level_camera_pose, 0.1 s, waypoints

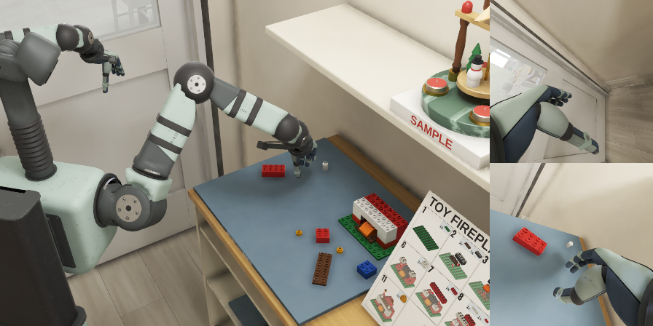R 99 982 1257, 1 100 -1, 37 0 93, 40, tips 13 13 104, 20 66 105, 5 66 105, -8 34 55. L -417 829 1498, 0 100 0, -28 0 -96, 81, tips 13 10 103, 18 -89 104, 3 -89 105, -11 -90 102. Base. Camera 1063, -3 61 80, 100 5 0
R525746564501600499537500593040t500500500i500500500m500500500r500500500 L396707625500600500472500404081t500500500i500500500m500500500r500500500 B500500500

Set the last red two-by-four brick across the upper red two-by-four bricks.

R514748575500600500522500598041t500499500i500501500m500501500
